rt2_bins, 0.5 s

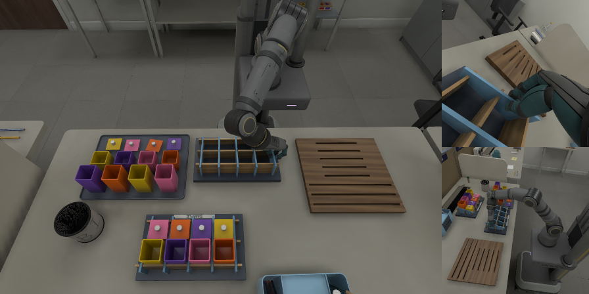R 486 -22 68, -1 6 -100, -1 100 6, 0, tips 13 33 104, 20 44 106, 5 44 104. Base. Camera 866 -182 694, -55 -1 -83, 0 100 -1

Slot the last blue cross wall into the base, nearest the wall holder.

0 129 128 123 128 128 128 255 125 116 142 130 136 134 129 134 134 128 128 128
